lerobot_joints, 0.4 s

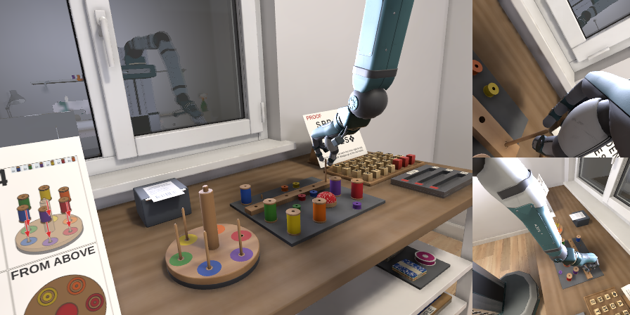R joints 12 84 82 -38 -21, 675 -133 89, 24 -27 -93, 97 8 23, 6, tips 15 31 124, 15 62 126, 6 43 74. Torso joints 863. Base. Camera 97 427 323, 87 -42 -26, -45 -89 -9
{"j1.pos": 12.4, "j2.pos": 83.9, "j3.pos": 81.6, "j4.pos": -38.4, "j5.pos": -20.7, "grip.pos": 7, "thumb_x.pos": 15.0, "thumb_y.pos": 31.3, "thumb_z.pos": 124.2, "index_x.pos": 15.5, "index_y.pos": 62.0, "index_z.pos": 125.6, "middle_x.pos": 6.1, "middle_y.pos": 43.5, "middle_z.pos": 74.5, "t1.pos": 863.2, "forward.pos": 0.0, "left.pos": 0.0, "turn_left.pos": 0.0}

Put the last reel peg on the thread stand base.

{"j1.pos": 12.5, "j2.pos": 87.5, "j3.pos": 78.1, "j4.pos": -38.4, "j5.pos": -20.7, "grip.pos": 7, "thumb_x.pos": 15.0, "thumb_y.pos": 31.2, "thumb_z.pos": 124.2, "index_x.pos": 15.3, "index_y.pos": 62.7, "index_z.pos": 125.7, "middle_x.pos": 6.1, "middle_y.pos": 43.3, "middle_z.pos": 74.2, "t1.pos": 863.3, "forward.pos": 0.0, "left.pos": 0.0, "turn_left.pos": 0.0}
